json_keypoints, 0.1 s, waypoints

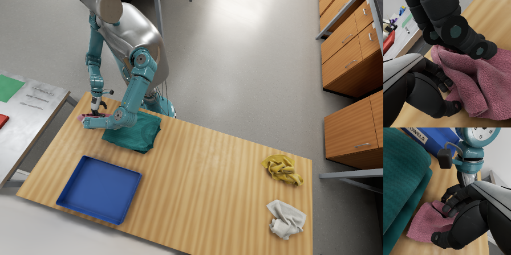R 401 97 893, 0 0 -100, 92 40 0, 43, tips 15 18 124, 21 76 125, 4 76 125. L 515 114 817, 0 -1 -100, -45 89 -1, 30, tips 15 -25 124, 21 -71 125, 4 -69 125. Base. Camera 291 830 1887, -29 -23 -93, -77 64 7
{"right": {"points": [401.0, 96.8, 1012.7, 371.9, 84.0, 892.9, 429.2, 109.2, 892.6], "thumb": [14.7, 18.1, 124.1], "index": [20.9, 75.9, 125.3], "middle": [4.2, 75.5, 125.1]}, "left": {"points": [515.2, 114.5, 936.9, 504.3, 136.0, 816.7, 526.6, 91.4, 817.0], "thumb": [15.0, -25.1, 124.4], "index": [20.9, -70.7, 125.5], "middle": [4.3, -69.2, 125.2]}, "base": [0.0, 0.0, 0.000]}

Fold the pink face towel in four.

{"right": {"points": [401.4, 96.1, 1012.9, 372.6, 83.6, 893.0, 429.3, 108.6, 892.8], "thumb": [14.8, 17.9, 124.1], "index": [20.9, 76.0, 125.3], "middle": [4.2, 75.6, 125.0]}, "left": {"points": [514.6, 114.9, 933.8, 504.5, 135.2, 813.9, 523.9, 95.5, 813.7], "thumb": [14.9, -28.0, 124.4], "index": [20.9, -66.6, 125.4], "middle": [4.3, -65.8, 125.2]}}
